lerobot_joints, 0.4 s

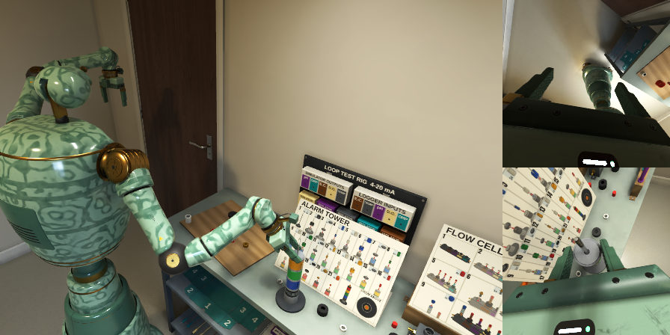R joints -18 37 59 102 48 -97 -118, 210 -763 229, 18 -64 -74, -96 -28 1, 49. L joints 130 37 -111 71 160 -126 76, 518 287 507, 0 0 -100, 0 -100 0, 110. Torso joints 420. Base. Camera -561 -900 943, 82 34 -46, 40 -91 4
{"right_j1.pos": -17.9, "right_j2.pos": 37.1, "right_j3.pos": 59.2, "right_j4.pos": 101.7, "right_j5.pos": 47.9, "right_j6.pos": -97.4, "right_j7.pos": -118.0, "right_grip.pos": 44, "left_j1.pos": 129.8, "left_j2.pos": 37.2, "left_j3.pos": -111.1, "left_j4.pos": 71.2, "left_j5.pos": 160.2, "left_j6.pos": -125.8, "left_j7.pos": 75.5, "left_grip.pos": 100, "t1.pos": 419.8, "forward.pos": 0.0, "left.pos": 0.0, "turn_left.pos": 0.0}

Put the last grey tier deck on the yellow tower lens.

{"right_j1.pos": -18.0, "right_j2.pos": 36.8, "right_j3.pos": 59.2, "right_j4.pos": 102.2, "right_j5.pos": 47.9, "right_j6.pos": -97.7, "right_j7.pos": -117.8, "right_grip.pos": 58, "left_j1.pos": 129.8, "left_j2.pos": 37.3, "left_j3.pos": -111.1, "left_j4.pos": 71.2, "left_j5.pos": 160.2, "left_j6.pos": -125.9, "left_j7.pos": 75.5, "left_grip.pos": 100, "t1.pos": 419.7, "forward.pos": 0.0, "left.pos": 0.1, "turn_left.pos": 0.0}
